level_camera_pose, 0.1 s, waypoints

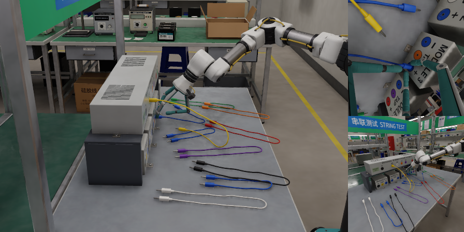R -58 637 1479, -58 81 3, -81 -58 4, 25, tips 0 -16 168, 17 10 199, -17 10 200. Base. Camera 1460, 0 40 92, 100 0 0
R485659620442581503419442504025t500500500i500500500m500500500 B500500500

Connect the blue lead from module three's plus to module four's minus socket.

R496646621443582502418443504025i500499500m499499500
